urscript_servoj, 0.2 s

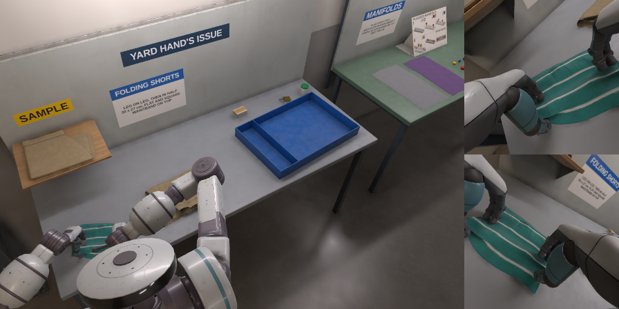R joints 116 32 -109 129 -139 95 -57, 590 -24 852, 4 2 -100, 94 -34 3, 32, tips 21 31 153, 30 84 155, 6 84 154. L joints 83 52 -65 119 48 -71 42, 671 147 845, -8 3 -100, -93 36 8, 55, tips 21 -20 153, 30 -96 155, 6 -95 154. Torso joints 416. Base. Camera -345 8 2328, 57 -38 -73, -53 -85 2
servoj([2.0261, 0.5570, -1.8948, 2.2511, -2.4255, 1.6591, -0.9988]) # right
rq_move(185) # right
set_thumb([0.021, 0.031, 0.153]) # right
set_index([0.030, 0.084, 0.155]) # right
set_middle([0.006, 0.084, 0.154]) # right
servoj([1.4453, 0.9100, -1.1297, 2.0719, 0.8461, -1.2440, 0.7305]) # left
rq_move(138) # left
set_thumb([0.021, -0.020, 0.153]) # left
set_index([0.030, -0.096, 0.155]) # left
set_middle([0.006, -0.095, 0.154]) # left
set_torso([0.416])
set_base([0.000, 0.000, 0.0000])

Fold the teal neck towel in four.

servoj([2.0160, 0.5533, -1.9032, 2.2437, -2.4382, 1.6548, -0.9959]) # right
rq_move(184) # right
set_middle([0.006, 0.085, 0.154]) # right
rq_move(137) # left
set_middle([0.005, -0.095, 0.155]) # left
set_base([0.000, 0.000, 0.0001])
